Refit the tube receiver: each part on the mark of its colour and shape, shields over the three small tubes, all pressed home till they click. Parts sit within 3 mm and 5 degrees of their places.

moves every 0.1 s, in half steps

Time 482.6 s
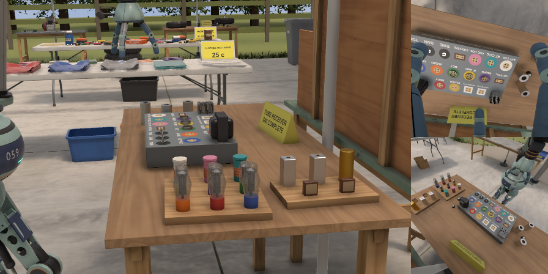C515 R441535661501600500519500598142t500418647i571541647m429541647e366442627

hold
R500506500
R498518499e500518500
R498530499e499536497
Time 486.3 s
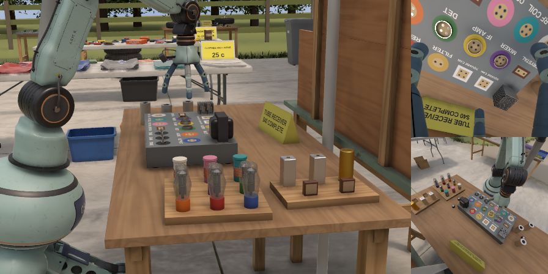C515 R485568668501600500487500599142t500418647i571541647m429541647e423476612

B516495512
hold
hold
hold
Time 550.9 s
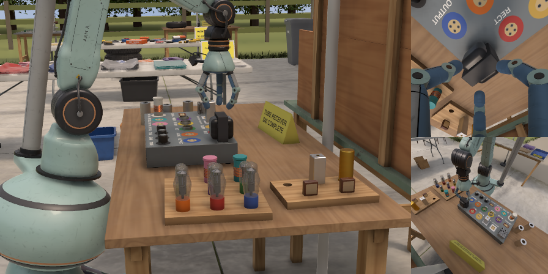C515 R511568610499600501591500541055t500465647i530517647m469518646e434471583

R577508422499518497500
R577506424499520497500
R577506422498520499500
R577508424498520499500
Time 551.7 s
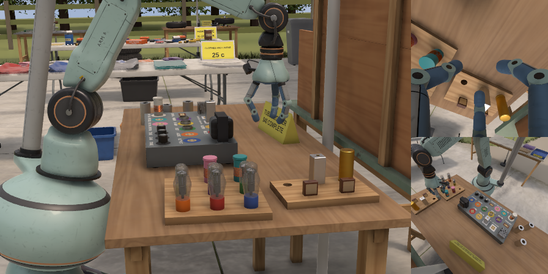C515 R544571575500600500599500513055t500465647i530517647m469518646e459480581

R575510423498520499500
R575512423500520500500
R575516423501520498500
R572522426499518497500
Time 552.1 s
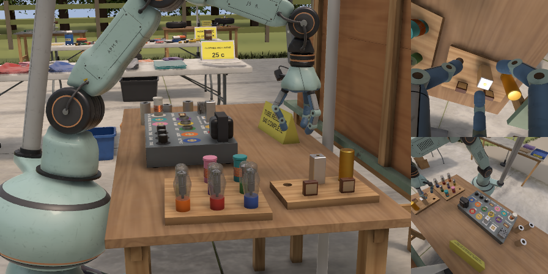C515 R559574558499600501600501498055t500465647i530517647m469518646e475489574

R565530433498516499500
R547536450498512499500
R528536471499508497500
R510522488
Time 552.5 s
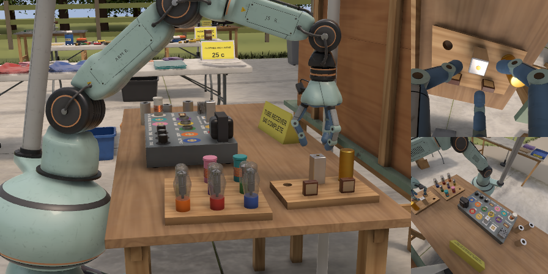C515 R568581549500600500599500490055t500465647i530517647m469518646e485499568

hold
hold
hold
hold
R501512503
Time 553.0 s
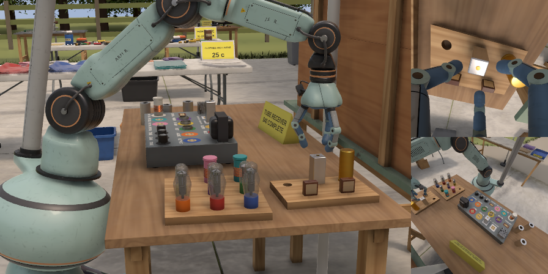C515 R568581549500600500599500490055t500465647i530517647m469518646e485500568

R501526504499500502500t500506500i496498500m504498500
R499532502
R500532500t500506500i496498500m504498500
R500532500i496498500m504498500
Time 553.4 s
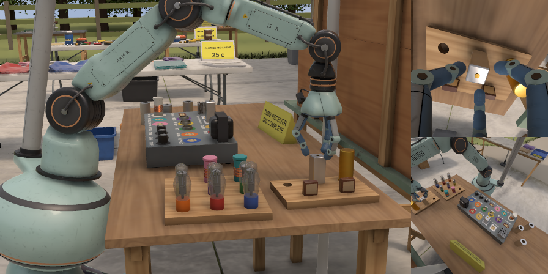C515 R568587549499600500599501490046t500471647i527516646m473516646e487501568

R500528500t500504499i496497499m504497499
R500518500t500501500i498499500m502498500
hold
Rt500499500
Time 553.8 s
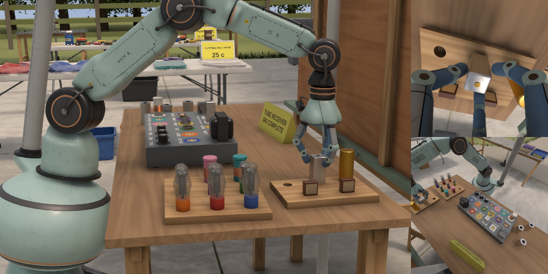C515 R568591549499600500599501490040t500473647i524514646m475514646e488502568

Rt500505500i496498500m504498500
hold
Rt500505500m504498500
Rt500503499i497498499m503499499
Rt500507497i491494496m509495496
